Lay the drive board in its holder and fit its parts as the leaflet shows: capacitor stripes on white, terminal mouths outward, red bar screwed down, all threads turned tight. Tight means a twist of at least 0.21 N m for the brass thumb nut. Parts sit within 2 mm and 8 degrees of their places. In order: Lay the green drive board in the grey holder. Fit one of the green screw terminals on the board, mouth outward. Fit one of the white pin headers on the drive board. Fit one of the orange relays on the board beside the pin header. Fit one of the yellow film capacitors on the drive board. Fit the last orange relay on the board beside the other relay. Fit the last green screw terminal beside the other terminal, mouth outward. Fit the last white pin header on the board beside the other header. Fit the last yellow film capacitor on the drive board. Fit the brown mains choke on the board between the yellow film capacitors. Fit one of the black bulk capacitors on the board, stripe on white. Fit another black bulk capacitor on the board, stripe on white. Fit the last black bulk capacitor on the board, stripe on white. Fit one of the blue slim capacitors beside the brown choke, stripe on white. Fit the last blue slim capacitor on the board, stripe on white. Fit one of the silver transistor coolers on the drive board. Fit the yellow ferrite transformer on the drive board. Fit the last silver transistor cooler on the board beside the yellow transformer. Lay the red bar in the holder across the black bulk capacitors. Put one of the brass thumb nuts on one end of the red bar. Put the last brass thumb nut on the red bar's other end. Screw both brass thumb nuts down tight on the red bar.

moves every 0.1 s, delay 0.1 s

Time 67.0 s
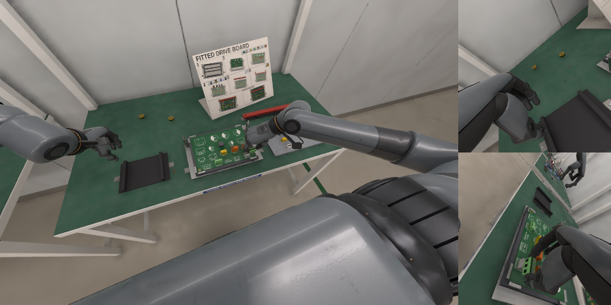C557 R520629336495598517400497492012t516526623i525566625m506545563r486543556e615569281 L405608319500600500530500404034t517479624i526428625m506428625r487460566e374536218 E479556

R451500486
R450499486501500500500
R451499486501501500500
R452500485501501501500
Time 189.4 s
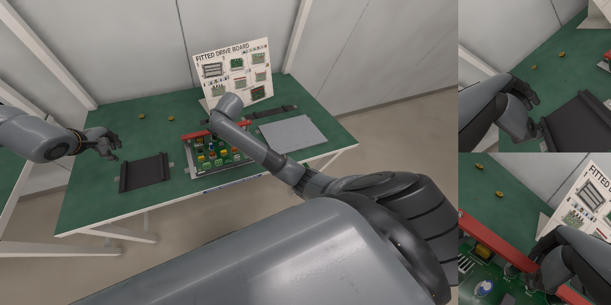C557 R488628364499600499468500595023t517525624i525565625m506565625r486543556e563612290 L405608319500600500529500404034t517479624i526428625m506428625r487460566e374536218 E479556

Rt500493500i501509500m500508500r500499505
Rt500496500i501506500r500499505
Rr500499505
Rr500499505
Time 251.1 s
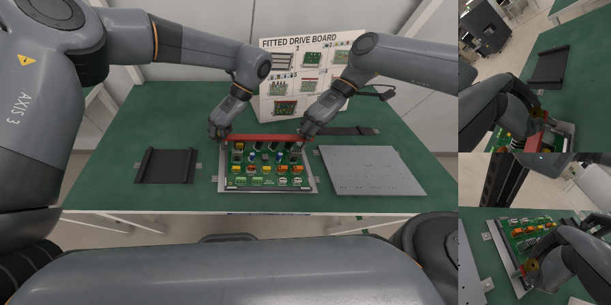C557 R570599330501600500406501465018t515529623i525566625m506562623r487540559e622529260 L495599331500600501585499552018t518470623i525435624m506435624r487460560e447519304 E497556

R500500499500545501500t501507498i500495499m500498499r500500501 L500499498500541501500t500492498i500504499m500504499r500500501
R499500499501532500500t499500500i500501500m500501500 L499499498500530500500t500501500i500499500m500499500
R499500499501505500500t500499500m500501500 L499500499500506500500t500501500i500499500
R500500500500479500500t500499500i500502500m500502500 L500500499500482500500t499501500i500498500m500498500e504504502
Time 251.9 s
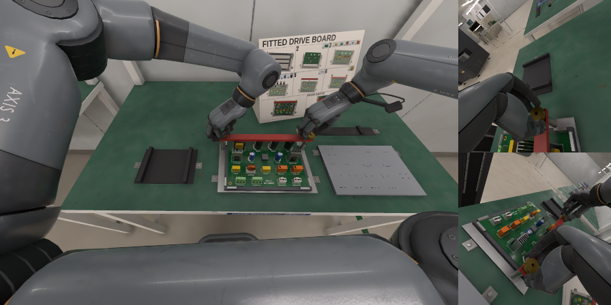C557 R570599330500600501408500460028t515524623i526571625m506567624r487540560e620531266 L495599330500600501583500556027t517474623i526430625m506431624r487460560e446522305 E497556

R499499500499447499500r500500505 L499500500499452499500t500502500m500499500r500500503
R499500500499448499500t501504500i500496500m500498501r500500504e483508534 L499500501499452499500t500497500i500502500m500502500r500500506e478509501
R499500500500448499500t501506500i499491500m500492500 L499501501500452499500t500495500i500505500m500505500
R499500499501449498500i499493500m500496500 L499501500500454499500
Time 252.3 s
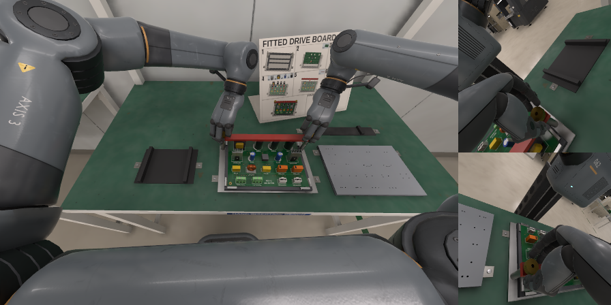C557 R570598330499600500465500406028t516524623i526569625m506569625r487540566e614534280 L495598331500600500523500597027t517474623i526431625m506431624r487460565e437526305 E497556

R499501499501456498500t500504500i500500499m500495500 L499500499500460499500t500496500i500501500m500505500
R500500500500466499500t500505499i500497499m500498499e492500511 L499500500500469499500t500495499i500503499m500502499
R500500500500481499500t501517495i499490497m500493497r500500498 L500500500500483499500t502482495i499509498m500507497r500500498
Rt503528490i499484496m500489495r500500497 Lt504471489i499515496m500513494r500500497
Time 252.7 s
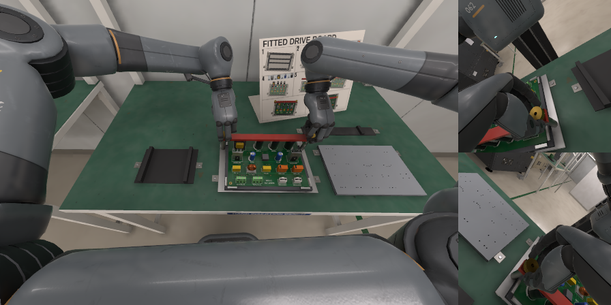C557 R570599330500600500524500403021t517528624i525567625m506564624r487540567e611535285 L494599331500600500469500595022t516472624i525433625m506434625r487460566e427527304 E497556

Rt502521493i499486497m500491497r500500497 Lt505469487i499516495m500515493
R501500500500500500500t503521493i499486496m500491497r500500497 Lt505468487i499517494m500516493r500500497
Rt503522492i499485495m500491496r500500497 Lr500500497
Rr500500497 L501500500500502500500
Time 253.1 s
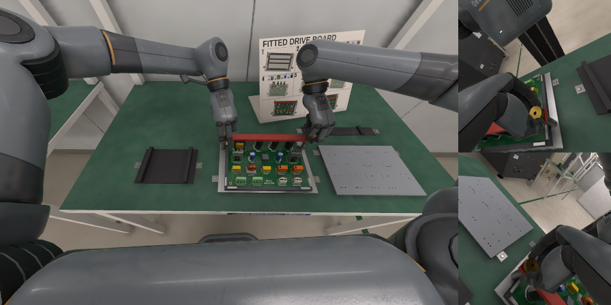C557 R570599330500600500526500403019t516529623i525566625m506562624r487540563e611536285 L494599331500600500468500595019t517470623i525434624m506435624r487460562e426527303 E497556

R501500500500502500500t504525491i499484495m500490496r500500497 L501500500500511500500t504469487r500500497
R501500500500504500500t504529489i499483495m500489495r500500497 L502499500500521501500t504470488i499516495m500515494
R501500500500504500500t504528490 L502499499500530501500
R501500500500506500500t505528489r500501498 L502500499500538500500t504471488m500514494r500499498
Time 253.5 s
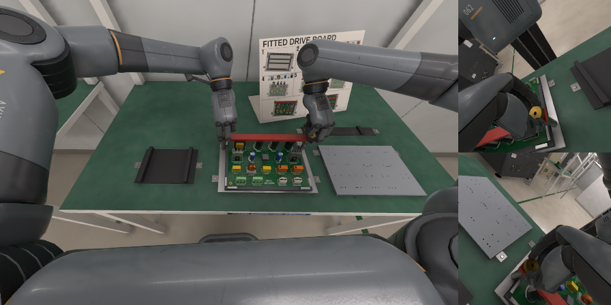C557 R570599330500600500522500402018t515529623i525566625m506562624r487540559e611536284 L495599331500600500490500599019t517470623i525434624m506435624r487460559e433527305 E497556

R501500500500515501500t506529489 L501500499500541500500t504472489i499515495m500513495
R501500500500524501500t506527489r500501499 L501499499500540501500e525492500
R502500500500528500500t506526490r500501499 L501499499501534501500t503473490m500512495r500499499
R502500499500530500500t506525491i499484495m500490496r500501499 L501500499501528501500t503474490i499514496
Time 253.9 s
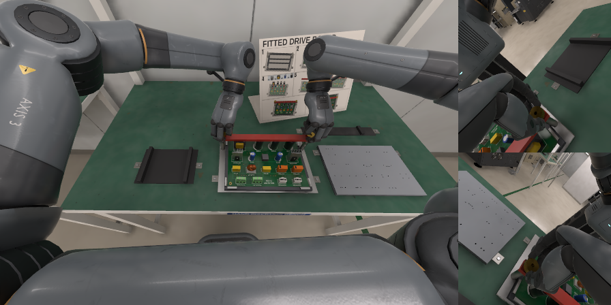C557 R570599330500600500496500400018t515530623i525566625m506562624r487541557e612535282 L495599331500600500547500588019t518470623i525434625m506436624r487459558e443525306 E497556

R501500499500530500500r500501499 L500500499500525500500r500499499
R501500500500530500500t505525491i499485495m500491496 L500499499500525500500t502481494i499511497m500508497r500499499
R502500499500530500500t505524491 L500499499500524501500t502482494i499510497
R502500499500530500500e509491481 L500500499500523501500t501482494
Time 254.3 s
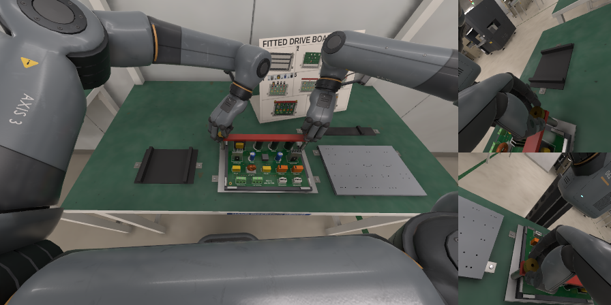C557 R570599330500600500452500412018t516529623i525566625m506562624r486542556e616534276 L495599330500600500577500563019t518471623i525434625m506436624r486457556e446522305 E497556

R501501499500529501500t505523492i499486496m500492497 L500500499500524500500
R501500499501529501500 L500499499500524500500
R501500499500530500500t506524491 L500499499500523500500t501479493i499512497m500509496
R501501499500530500500t506524492m500491496 L500499499501523500500t501478492e501488495
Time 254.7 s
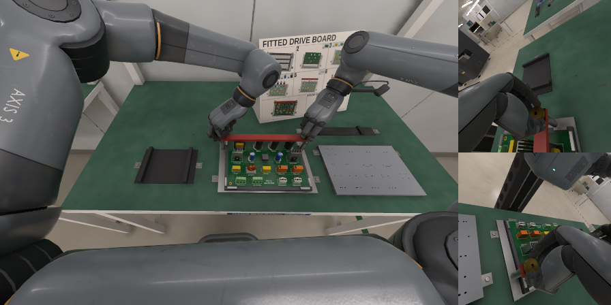C557 R570599330500600500419500442019t515529623i525566625m506562624r486542556e620531268 L495599330500600500595500532019t518471623i525434625m506436624r486457556e447518304 E497556

R501500498500529500500 L500499499501523500500
R501500498500529500500 L500499500500522501500i499512496
R500501498500530500500 L500499500500514500500t502477492i499513496m500510496
R500500498500530500500 Lt502478493i499512496
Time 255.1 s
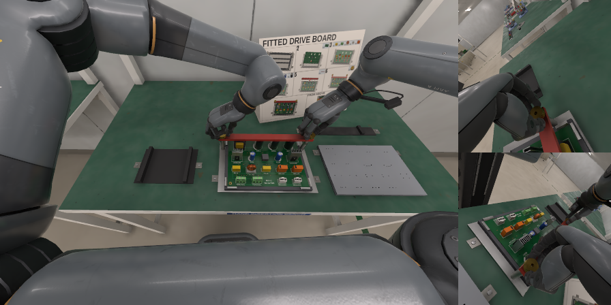C557 R570598330500600500402500483018t517529623i525566625m506562624r486542556e622528257 L495599330499600500600501499019t517471623i525434625m506436624r486457556e447514302 E497556

R500500498500530501500 L500499499500500500500
R500501498500527501500
R499500498501517500500
hold
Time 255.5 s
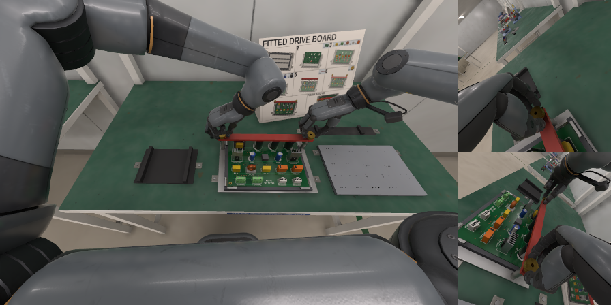C557 R570598330500600500403500524019t517529623i525566625m506562624r486542556e623525248 L495599330500600500600500497019t517471623i525434625m506436624r486457556e447514302 E497556

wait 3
Rt504523492i499485495m500493497
hold
Lt502479493m500509496
hold
Rt504524491m500492497
hold
Rt503519494i499489496m500494497 L499498499t501484495i499509497m500507497
R499501499499502500500t501506499i500496499m500498499 L499498499500502500500t500494498i500503499m500503499
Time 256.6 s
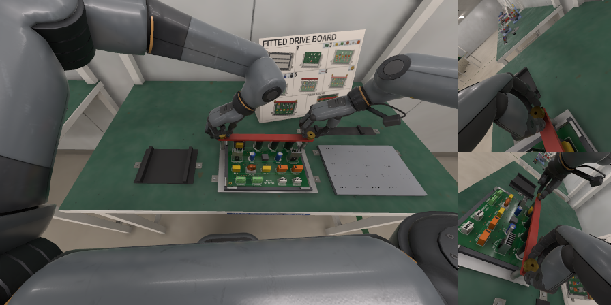C557 R570598330500600500403500526019t516529623i525566625m506562624r486542556e623525247 L495599330500600500600500498019t517471623i525434625m506435624r486457556e446514302 E497556

R499501499499501500500t500499500i500501500m500501500 L498498500500501500500t500501500i500499500m500499500
R499500498500487500500t500499500i500501500m500501500 L498498500500488500500t500501500i500499500m500499500
R500501499500471500500t501499500i500502500m500502500 L499499500500473500500t500501500i500498500m500498500
R500500500500458500500t501498500i500502500m500502500 L500500501500462500500t500501500i500497500m500497500
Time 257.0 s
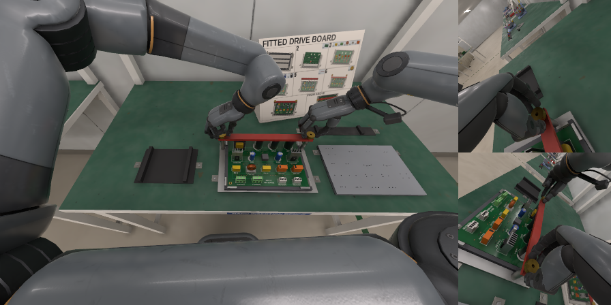C557 R570599330500600500400500506023t516526623i525568625m506564624r486542556e623527253 L495598330500600500599500516024t517474624i525432625m506434624r486457556e447516303 E497556

R499499500500450500500t500496500i500504500m500505500r500499502e492510543 L499499501500455500500t500502500i500496500m500496500
R499499500500448500500m500506500r500499505 L499499500500452499500i500498500
R499499501500448499500t500498500i500501500r500499505 L499500500500452499500t500502500r500501503
R499500500500448499500m500502500r500499506 L499501500500452499500m500499500r500501505e484511503
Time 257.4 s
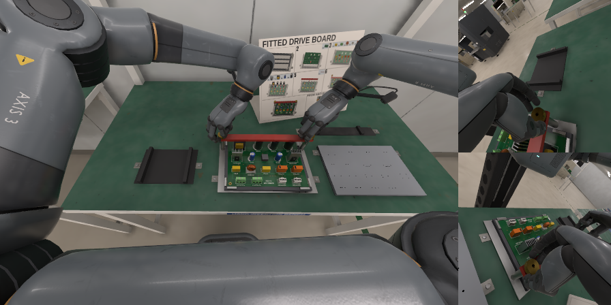C557 R570599330499600500425500434031t516523623i526571625m506571624r487541561e619532270 L495598330500600501564500577029t517476624i526429625m506430624r486457557e444524305 E497556

R499500500500448499500t500503500i500497500m500498500r500499506 L499500501500452499500t500496500i500503500m500502500r500502510
R499500500500448499500t500505500i500495500m500492500e484507528 L499501500500453499500t500495500i500505500m500505500r500502508
R499500500500449499500i500495500m500491500 L499501500499454499500t500495500
R499500500500456499500t500504500i499495500m500496500 L499501500499460499500t500499500i500505500m500505500
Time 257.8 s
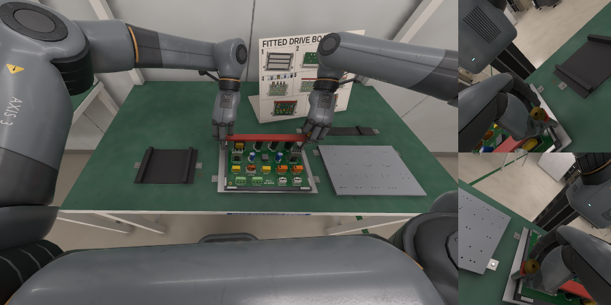C557 R570599330499600499494499400023t517526623i525567625m506565624r487540566e612536282 L494598331499600500497500600023t516473624i525433625m506434625r487460566e433527305 E497556

R499500500500467499500t500499500i500499500m500501500e494500508 L499500499500469499500t501495498i500502499m500502499
R500500500501482499500t501511497i499493498m500496498r500500499 L500500499501483499500t502483495i499508498m500509497r500500498
Rt502523493i499488496m500490496r500500497 L501500500t503471489i499513496m500514494r500500497
R501500500500499500500t502520494i499489497m500491497 Lt504468487i499515495m500516493r500500497
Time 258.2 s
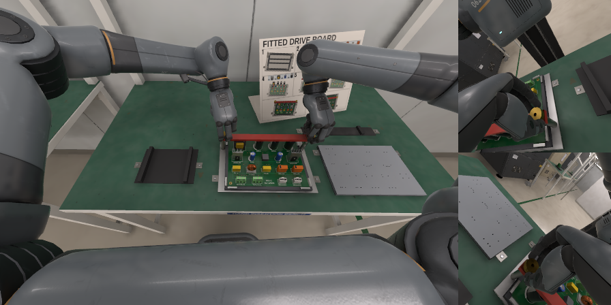C557 R570599330500600500526500403020t516528623i525566625m506563624r487540565e611536285 L494599330500600500468500595019t517471623i525435624m506435624r487460565e426527303 E497556

Rt502519494i499488496m500492497r500500497 L501500500500500500500t504468487i499515495m500516493r500500497
R501500500t503522492i499487495m500491496r500500497 Lr500500497
R501500500500502500500t504526490i499485495m500489495r500500497 L501499500500502500500r500500497
R501500500500512500500t504528489i499483495m500488495r500500497 L502500500500512500500r500500497
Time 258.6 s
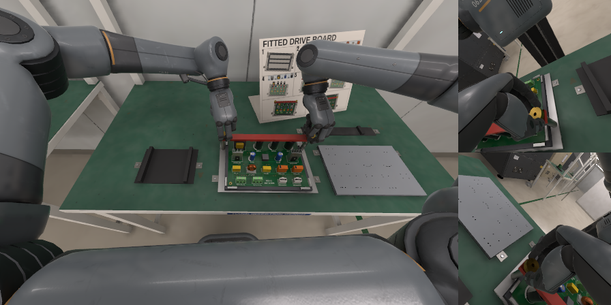C557 R570599330500600499525499403019t516529623i525566624m506562623r487540561e611536285 L494598331500600500469500595018t517470623i525436624m506435624r487460561e426527304 E497556

R502499500501522500500t505529488i499483494r500500497 L503501501500523500500t504470488r500500497
R502499500501527500500 L503501500500527500500
R502500500500528500500r500501498 L502500500501528500500t503472488i499514495m500515493r500499498e523497504
R502499500500528500500 L502501500501528500500
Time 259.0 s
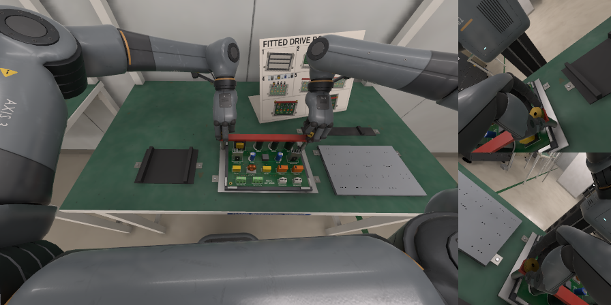C557 R570599330500600500488500401018t515530623i525566624m506562623r487541558e613536282 L495599331500600500506500600018t518470623i525435624m506435624r487460558e435527305 E497556

R502499500500527500500t506528489r500501499 L502501499500528500500t501472489r500499499
R502500500500527500500 L502500499500528500500
R502499500500528500500t506527490i499484495r500501499e508494485 L502500499500528500500t501470488i499515495m500515493r500499499
R502499499501528500500 L502500499501529501500
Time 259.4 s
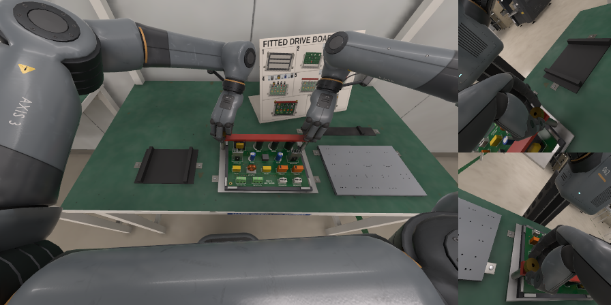C557 R570599330501600500449500414018t515530623i525566624m506562624r487542557e616534277 L495599331501600500546500589018t518470623i525435624m506435624r487458557e442525306 E497556

R502499499501528500500 L502500499501529501500
R502499499500528501500t506526490m500489495 L502500498500528500500
R501500499500528501500 L501500498500528500500
R501499499500528500500 L501500498500528500500
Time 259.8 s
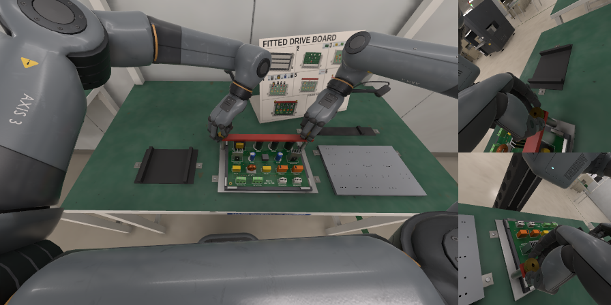C557 R570599330500600500418500443018t515529623i525566624m506562623r486542557e620532268 L495599331500600500579500561018t517470623i525435624m506435624r487458556e446522305 E497556

R501499499500527500500 L501500498500529500500e506488496
R501500499501527500500 L501500498500529500500t502471489r500499500
R501499499501527500500 L501500498501527501500
R500500500500500500500t509525491i499485495 L500500500500500500500
